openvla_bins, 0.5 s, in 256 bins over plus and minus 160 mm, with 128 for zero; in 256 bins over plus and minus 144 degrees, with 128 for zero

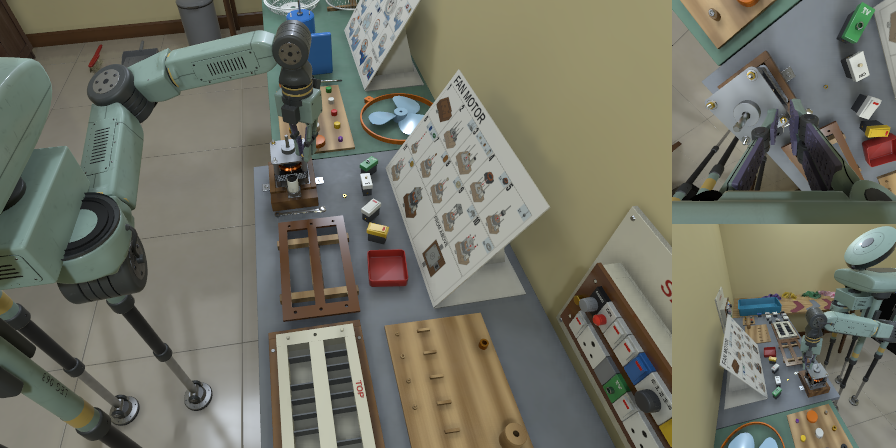R -72 -172 1001, 4 66 75, 91 29 -30, 14. Base. Camera 770, -4 -66 -75

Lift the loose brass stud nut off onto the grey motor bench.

129 129 127 129 142 144 13 128 128 128
